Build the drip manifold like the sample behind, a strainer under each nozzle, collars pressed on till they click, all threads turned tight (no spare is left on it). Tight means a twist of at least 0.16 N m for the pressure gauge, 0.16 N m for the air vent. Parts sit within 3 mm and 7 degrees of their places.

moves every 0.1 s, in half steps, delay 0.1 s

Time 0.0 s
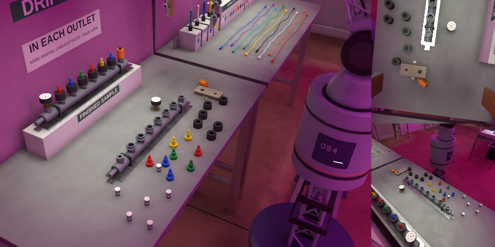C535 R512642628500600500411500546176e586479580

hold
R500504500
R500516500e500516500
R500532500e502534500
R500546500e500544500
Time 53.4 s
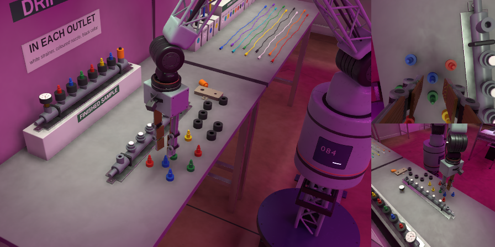C535 R492704509500600500426500567041e559527531

R500570498
R500558500
R500532500
R500510500
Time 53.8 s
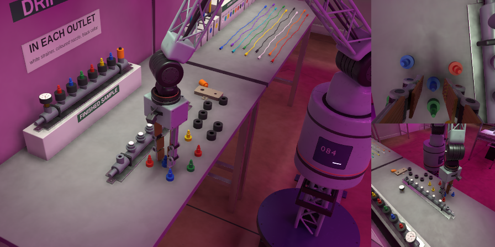C535 R493718508501600500426501567041e552534529

hold
R500500500500500502483
hold
R500500500
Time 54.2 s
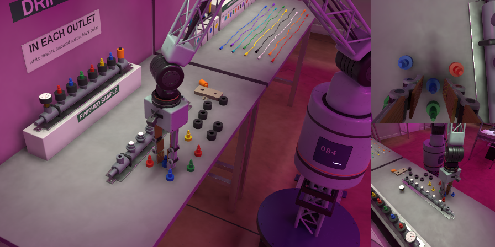C535 R493718508500600500426500567041e553533529

hold
hold
hold
hold
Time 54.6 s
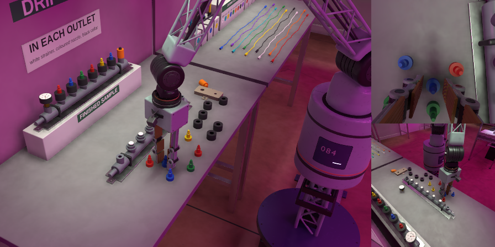C535 R493718508500600500426500567034e553533529

hold
hold
hold
R500474504500500500497
R501446512
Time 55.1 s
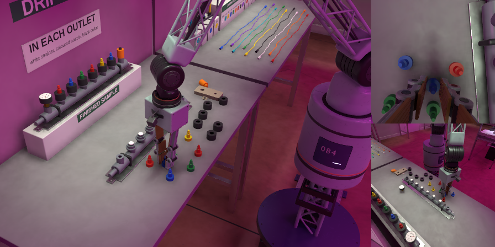C535 R493718508500600500426500567026e554532529

R504428536500498500500
R504430562500496498500
R505444586500496498500
R508462598500494498500
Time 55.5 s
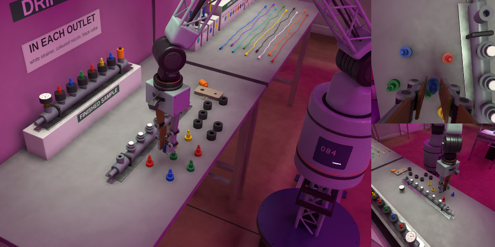C535 R493704516499600500425500566026e561524536

R506478602500494500500
R506482606502494500500
R506482606504494498500
R508484606504494498500
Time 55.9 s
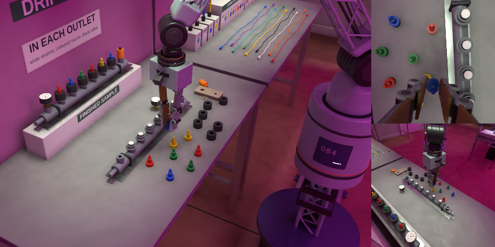C535 R495698538499600498422500563026e565518550

R508484606504494498500
R506484606504492500500
R506484606504492500500
R508490602504494500500
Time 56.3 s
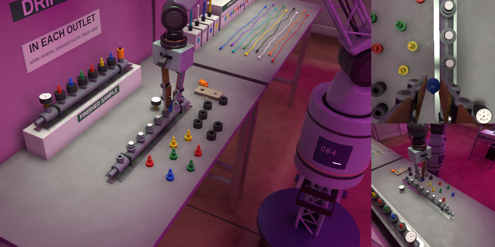C535 R497693564499600498418501558026e569514567

R505504582
R503514556504498498500
R502512528
R500506508504498500500
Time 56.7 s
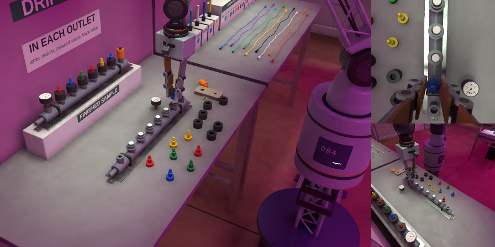C535 R498694580500600498417501555026e568515575

hold
R498500500
hold
R500500500
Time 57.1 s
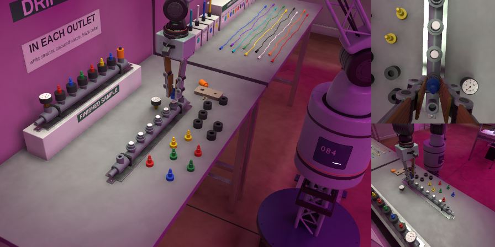C535 R498694580500600499416500555026e568515574

R500508500
R500524500
R498532500
R500528500
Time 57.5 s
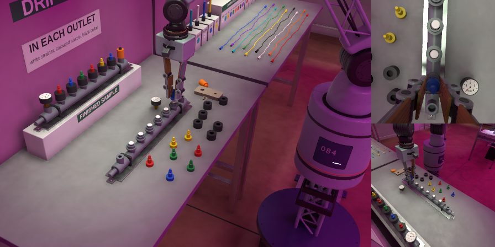C535 R498698580500600500416500555026e565517574

R502516500
hold
hold
R500500500500500500512
